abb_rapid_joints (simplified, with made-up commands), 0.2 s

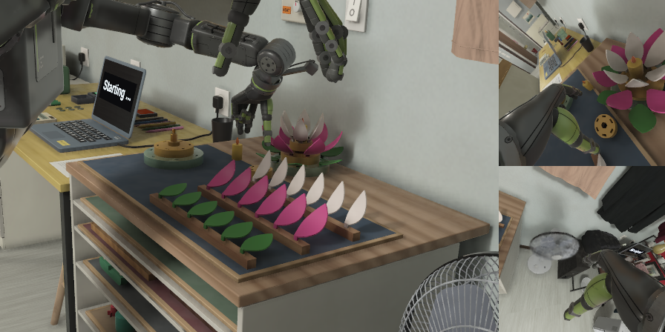R joints 79 79 -43 114 -98 93 -149, 422 -379 386, 0 -1 -100, 100 0 0, 96, tips 15 -12 123, 21 106 124, 4 106 125, -13 107 122, -28 104 102. L joints 72 50 -83 82 58 -112 142, 478 408 106, -1 0 -100, 38 -92 0, 96, tips 15 12 123, 24 -106 124, 6 -106 125, -10 -40 66, -21 -39 59. Torso joints 455. Base. Camera 334 -1085 493, 9 95 -29, 100 -8 4
T_ROB_R: MoveAbsJ [79.0,79.0,-42.5,114.2,-97.8,93.3,-148.9], v10, fine, tool0;
T_ROB_R: g_MoveTo 96.0;
T_ROB_R: Set_thumb [14.9,-12.0,123.1];
T_ROB_R: Set_index [21.1,105.6,124.2];
T_ROB_R: Set_middle [3.9,106.3,125.3];
T_ROB_R: Set_ring [-12.5,106.7,121.6];
T_ROB_R: Set_little [-28.2,104.4,102.2];
T_ROB_L: MoveAbsJ [72.2,49.5,-83.2,82.5,58.1,-112.4,142.5], v10, fine, tool0;
T_ROB_L: g_MoveTo 96.0;
T_ROB_L: Set_thumb [15.0,12.1,122.6];
T_ROB_L: Set_index [24.1,-106.1,124.0];
T_ROB_L: Set_middle [6.2,-106.5,125.5];
T_ROB_L: Set_ring [-10.2,-39.9,65.9];
T_ROB_L: Set_little [-21.3,-39.5,59.2];
Set_torso [455.3];
Set_base [0.0,0.0,0.0];

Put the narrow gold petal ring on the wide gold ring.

T_ROB_R: MoveAbsJ [79.0,79.0,-42.5,114.3,-97.8,93.3,-148.9], v10, fine, tool0;
T_ROB_L: MoveAbsJ [70.7,45.0,-82.1,74.5,59.1,-112.8,146.3], v200, fine, tool0;
T_ROB_L: Set_middle [6.1,-106.1,125.3];
T_ROB_L: Set_ring [-10.2,-39.8,65.9];
T_ROB_L: Set_little [-21.7,-39.5,58.5];
Set_base [-0.1,0.1,0.0];
